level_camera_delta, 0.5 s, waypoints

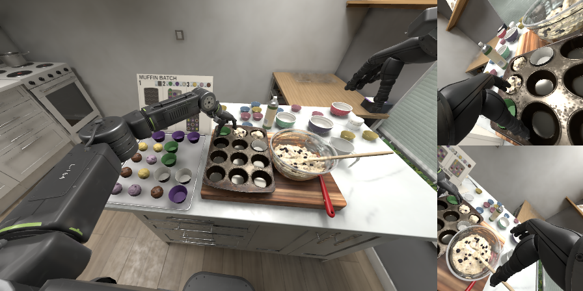R 320 148 309, 0 100 0, 11 0 99, 81, tips 13 -10 103, 18 89 104, 3 90 105, -11 90 102, -24 88 86. L 34 414 515, 0 100 0, -82 0 -57, 81, tips 13 9 104, 20 -87 105, 5 -88 106, -8 -35 55, -18 -32 50. Base. Camera 1440, 0 70 71, 100 0 0

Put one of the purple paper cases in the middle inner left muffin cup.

R499500500500500500500 L355519551500493500500t500500500i500500500m500500500r500501500l500500500 B500500500
